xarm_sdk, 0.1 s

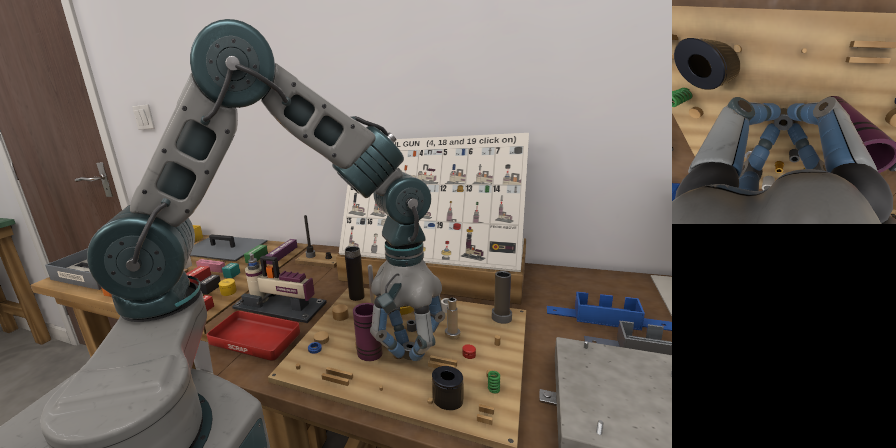R 400 -228 31, 0 0 -100, 76 65 0, 22, tips 0 -20 158, 20 0 157, 0 21 158, -22 0 158. Base. Camera -156 -351 446, 88 37 -31, 35 -93 -11
arm.set_servo_cartesian([400.3, -228.3, 30.5, -179.9, -0.1, 130.7])
arm.set_gripper_position(115)
arm.move_thumb(0.0, -19.8, 157.7)
arm.move_index(19.5, 0.0, 157.4)
arm.move_middle(0.0, 21.0, 157.6)
arm.move_ring(-21.8, 0.0, 158.0)
base.move(0.0, 0.0, 0.0)

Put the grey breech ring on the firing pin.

arm.set_servo_cartesian([400.8, -227.7, 68.7, -179.9, -0.1, 130.7])
arm.set_gripper_position(36)
arm.move_thumb(0.0, -13.4, 154.6)
arm.move_index(12.1, 0.0, 153.4)
arm.move_middle(0.0, 11.5, 153.1)
arm.move_ring(-12.4, 0.0, 153.4)
